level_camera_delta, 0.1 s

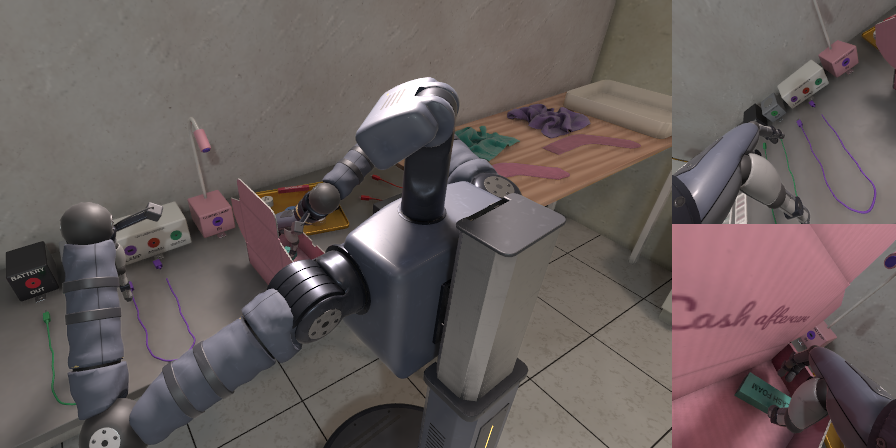R -164 731 905, -12 99 4, -91 -12 39, 43, tips 15 17 124, 24 76 126, 6 76 125, -10 41 59, -22 40 54. L -442 584 644, 0 100 0, 59 0 -81, 96, tips 15 12 123, 23 -106 124, 6 -106 125, -10 -40 66, -21 -39 60. Base. Camera 1588, -1 58 81, 100 2 0

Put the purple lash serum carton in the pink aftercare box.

R499470516497512500501t500500500i500500500m500500500r500500503l501499504 L500500500t500500500i500500500m500500500r500500500l499500500 B500500500
